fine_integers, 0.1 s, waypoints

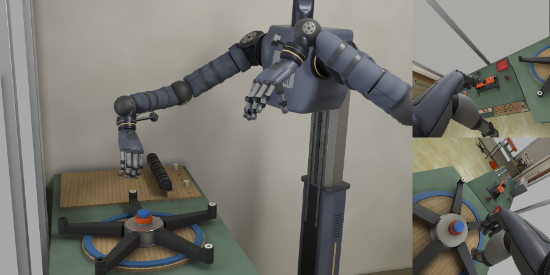R 610 -143 230, 14 -4 -99, 7 100 -3, 37, tips 15 21 124, 21 73 125, 4 73 125, -13 73 122, -28 75 109. L 440 330 509, 0 0 -100, -100 0 0, 96, tips 15 12 123, 21 -106 124, 4 -106 125, -13 -107 122, -28 -104 102. Base. Camera 1241 1353 796, -50 -82 -27, -86 52 2
61048,-14255,22978,1086,29935,-509,3653,1502,2107,12426,2092,7263,12538,395,7256,12526,-1266,7304,12171,-2784,7501,10882,43987,32979,50879,-22215,22214,8,9600,1505,1201,12308,2110,-10566,12423,399,-10620,12530,-1255,-10690,12154,-2815,-10436,10222,0,0,0

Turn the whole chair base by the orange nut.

60400,-9934,21429,1738,30725,-161,3657,1512,2115,12427,2097,7328,12561,393,7310,12530,-1267,7339,12172,-2777,7506,10879,43961,32992,50877,-22214,22213,9,9600,1503,1195,12310,2112,-10563,12425,399,-10616,12531,-1257,-10692,12153,-2816,-10434,10224,-1,-2,0
